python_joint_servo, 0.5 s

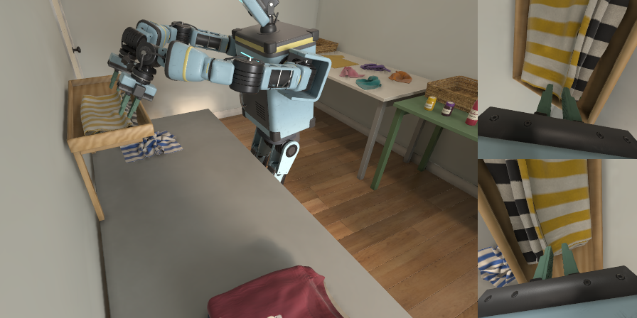R joints 114 13 -98 58 82 -72 -43, 675 -101 1203, 54 0 -84, 84 2 54, 18. L joints 112 25 -93 66 79 -73 -47, 671 190 1207, 54 0 -84, -84 0 -54, 18. Torso joints 515. Base. Camera 715 1145 1611, -36 -75 -56, -90 44 0
right.servo_j([1.997, 0.221, -1.716, 1.017, 1.432, -1.252, -0.748])
right.gripper.move(0.018)
left.servo_j([1.960, 0.445, -1.619, 1.157, 1.372, -1.282, -0.818])
left.gripper.move(0.018)
torso.move(0.515)
base.move(0.000, 0.000, 0.000)

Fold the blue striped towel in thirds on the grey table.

right.servo_j([2.006, 0.225, -1.692, 1.016, 1.482, -1.322, -0.771])
left.servo_j([1.971, 0.441, -1.602, 1.144, 1.428, -1.354, -0.850])
